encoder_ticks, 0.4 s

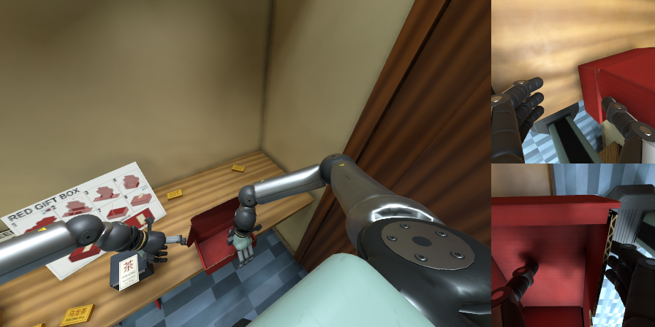R joints 61 47 -97 109 -59 -22 -39, 400 -169 798, 1 17 -99, -100 -4 -2, 96, tips 0 -59 145, 23 54 147, 0 54 147, -23 54 147. L joints 85 34 -114 99 -40 4 -132, 498 45 885, -1 -45 -89, -26 -86 44, 82, tips 0 50 145, 23 -49 147, 0 -49 147, -23 -50 147. Torso joints 814. Base. Camera 124 -43 1549, 64 -39 -66, -52 -86 0
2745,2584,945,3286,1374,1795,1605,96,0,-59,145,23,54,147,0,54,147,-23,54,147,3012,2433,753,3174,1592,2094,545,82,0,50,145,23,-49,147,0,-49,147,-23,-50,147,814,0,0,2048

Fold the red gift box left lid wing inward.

2743,2564,942,3242,1357,1839,1598,81,0,-54,146,23,54,147,0,55,147,-23,55,147,3002,2394,769,3166,1594,2084,570,85,0,53,145,23,-50,147,0,-50,147,-23,-51,147,813,0,0,2048
